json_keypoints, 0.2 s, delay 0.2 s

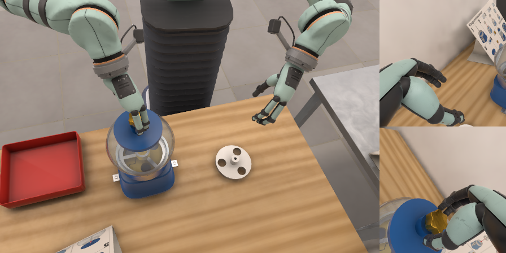R 549 -191 326, -1 0 -100, 93 37 -1, 46, tips 13 10 105, 18 69 106, 3 68 106. L 554 80 342, -10 -42 -90, -97 23 0, 55, tips 13 -6 105, 18 -73 105, 3 -73 105. Camera 862 -159 825, -48 14 -86, 15 99 8
{"right": {"points": [550.4, -191.2, 446.4, 518.3, -203.8, 326.8, 579.6, -179.2, 326.1], "thumb": [12.7, 10.1, 104.5], "index": [18.0, 68.9, 105.6], "middle": [3.4, 68.5, 105.5]}, "left": {"points": [565.7, 130.1, 450.2, 517.2, 89.0, 341.8, 589.8, 71.5, 341.7], "thumb": [12.8, -5.9, 104.6], "index": [17.7, -72.8, 105.5], "middle": [3.5, -73.5, 105.3]}}

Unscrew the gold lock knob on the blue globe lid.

{"right": {"points": [550.6, -190.7, 446.3, 523.1, -175.9, 326.6, 575.6, -205.0, 326.0], "thumb": [12.6, 15.1, 104.5], "index": [17.2, 64.7, 105.6], "middle": [3.4, 63.5, 105.5]}, "left": {"points": [565.9, 130.0, 450.0, 517.4, 89.0, 341.6, 590.0, 71.5, 341.5], "thumb": [12.9, -5.5, 104.6], "index": [17.7, -72.4, 105.5], "middle": [3.5, -73.6, 105.3]}}
